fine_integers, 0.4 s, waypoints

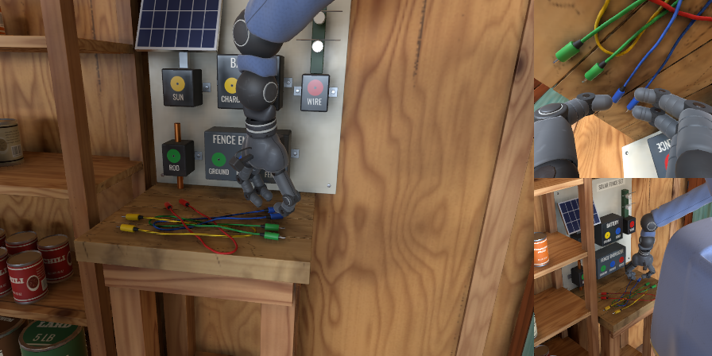R 814 -101 802, 28 2 -96, 31 94 11, 30, tips 0 -27 159, 15 26 160, -15 26 160. Camera 159 -465 1093, 83 48 -29, 50 -86 2
81358,-10096,80151,4735,28240,958,3038,0,-2721,15880,1517,2567,15985,-1517,2567,15985

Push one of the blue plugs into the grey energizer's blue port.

81563,-10055,77584,4733,28204,950,3029,0,-2745,15854,1517,2601,15973,-1517,2601,15973
